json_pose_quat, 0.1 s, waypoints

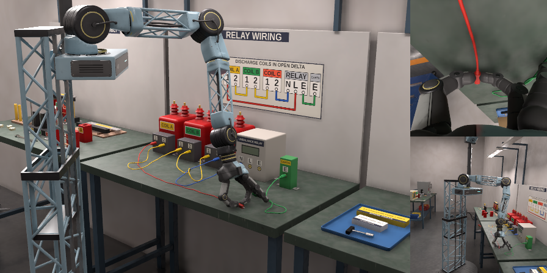R 621 -5 6, 22 -26 -94, 87 49 7, 6, tips 0 -18 157, 30 124 158, 0 11 160, -30 104 173. Base. Camera 459 -1898 763, 1 97 -24, 100 -1 0
{"arm": {"position": [0.621, -0.005, 0.006], "rotation": [0.167, 0.500, 0.848, -0.058], "gripper": 0.006, "thumb": [0.000, -0.018, 0.157], "index": [0.030, 0.124, 0.158], "middle": [0.000, 0.011, 0.160], "ring": [-0.030, 0.104, 0.173]}, "base": [0.000, 0.000, 0.000]}

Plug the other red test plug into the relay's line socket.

{"arm": {"position": [0.621, 0.015, 0.066], "rotation": [0.174, 0.452, 0.874, -0.043], "gripper": 0.000, "thumb": [0.000, 0.002, 0.146], "index": [0.030, 0.111, 0.168], "middle": [0.000, -0.019, 0.138], "ring": [-0.030, 0.101, 0.174]}, "base": [0.000, 0.000, 0.001]}
